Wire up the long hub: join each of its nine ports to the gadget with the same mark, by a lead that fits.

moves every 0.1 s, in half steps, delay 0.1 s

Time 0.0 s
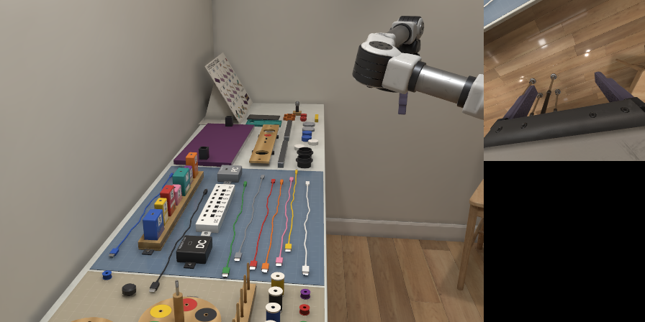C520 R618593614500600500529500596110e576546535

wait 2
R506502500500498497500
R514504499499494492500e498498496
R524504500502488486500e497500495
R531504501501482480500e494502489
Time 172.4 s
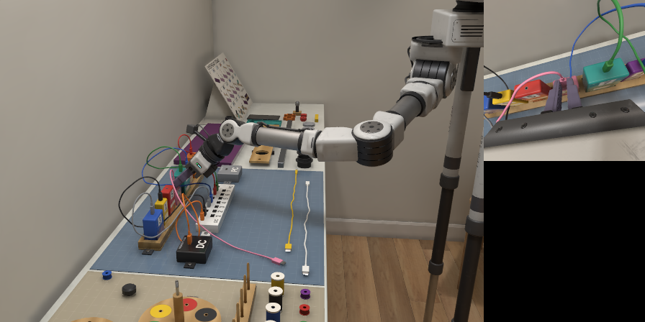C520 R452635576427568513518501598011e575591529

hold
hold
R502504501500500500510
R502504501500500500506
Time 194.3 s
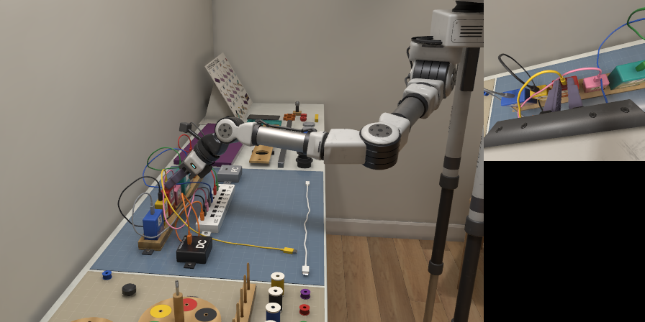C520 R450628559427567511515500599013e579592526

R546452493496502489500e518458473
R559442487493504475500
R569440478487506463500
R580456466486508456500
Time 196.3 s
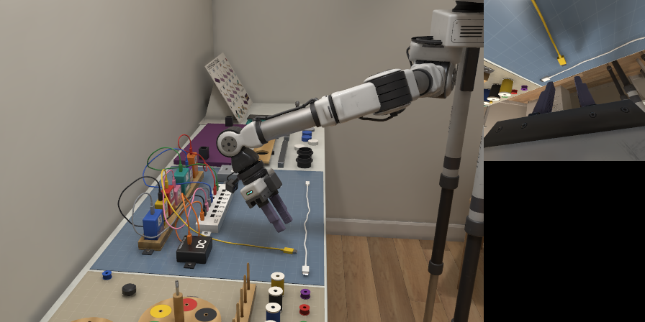C520 R525638513553581475541501591038e578560522

hold
R500500500
hold
hold
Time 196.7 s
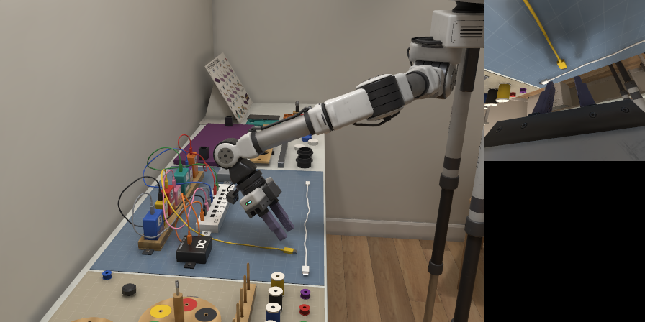C520 R526642513557578473542500591038e576563523

hold
R500514500498500499486
R500528500
R500536500500500500500
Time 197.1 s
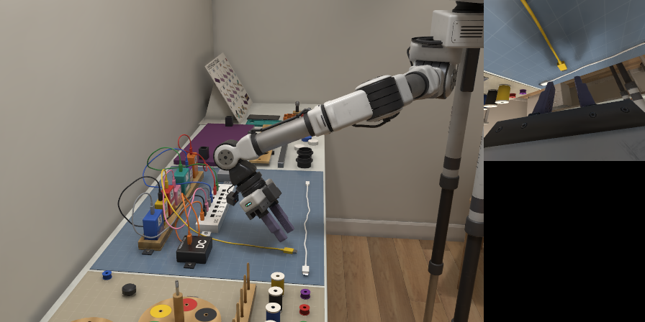C520 R526644513557577473542500591038e576564524

R501532498
R501526498
R500522500
R500520500
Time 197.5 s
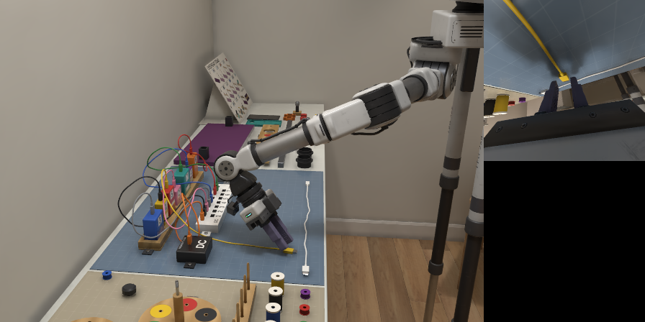C520 R526650513557578473542500591024e575568524

R500518500
hold
hold
R500506500500500500476
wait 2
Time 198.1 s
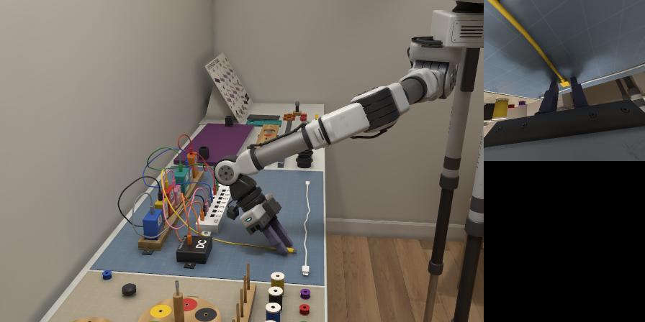C520 R526652513557577473542500591024e574570525

hold
hold
hold
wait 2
R497482503503498508500
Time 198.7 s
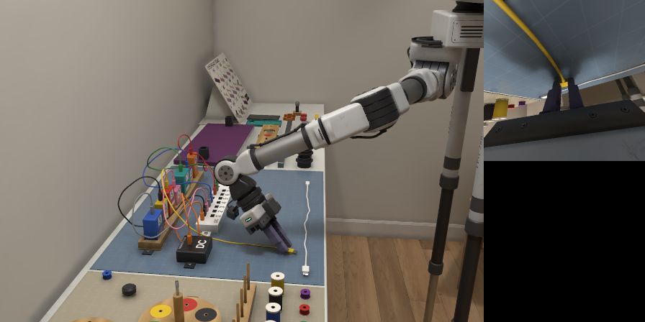C520 R526652513557577473542500591014e574570525

R495456509506498518500
R490422515509496526500e547432467
R484408528511494533500e552426468
R469414550514494542500e556442469
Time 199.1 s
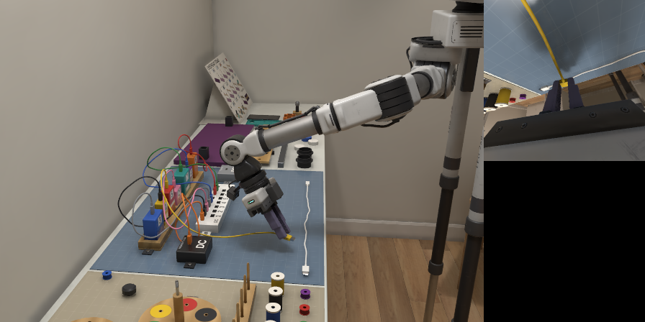C520 R524641515546586478540502591014e580563520

R457432571516494548500e552462474
R445454587518492550500e540478482
R439472601518492550500
R435480605518492550500
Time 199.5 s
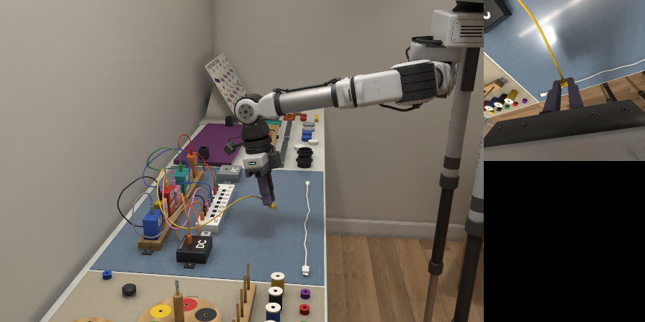C520 R514628531514598489534506594014e591553515

R435480605516492551500
R437480606516494551500e508516494
R435480605516494551500e504518495
R432482603518494553500e496528499
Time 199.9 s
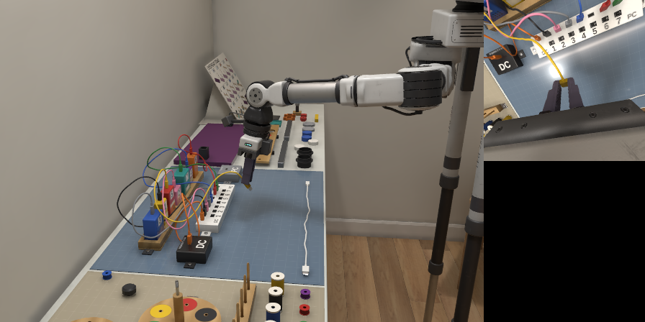C520 R500623554477597500527507596014e593556513

R430488598518492553500
R427506590516492551500
R428526580515494550500
R444546558514494544500
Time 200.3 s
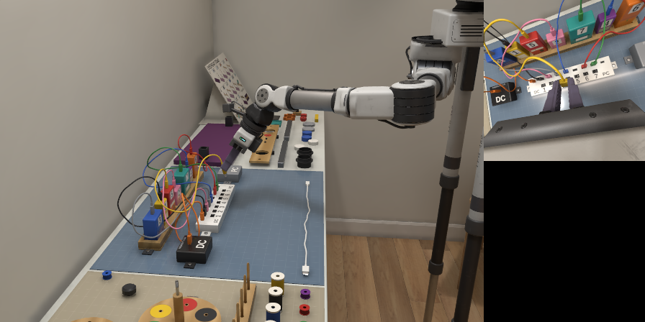C520 R485622573443582508519504598014e591564514

R465560534511496536500
R485562514508496528500e523596504
R496556505506498521500e526578504
R500534500504498511500
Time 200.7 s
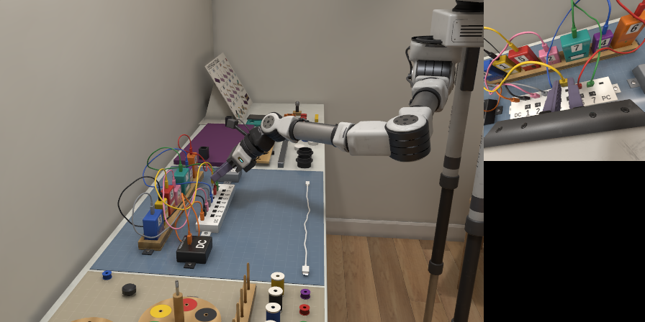C520 R478634580424564512516501599014e591584516

R500514500
hold
hold
hold
R501512498
